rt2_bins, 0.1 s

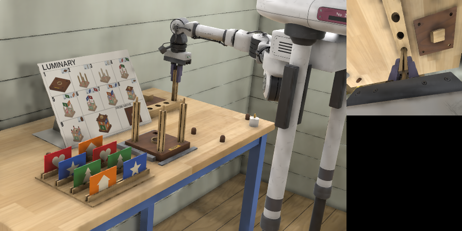R 848 -168 971, 1 0 -100, 99 11 1, 18. Base. Camera -516 1288 1509, 64 -69 -33, -71 -70 7

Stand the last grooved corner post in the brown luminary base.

0 128 128 143 128 128 128 255 128 128 128
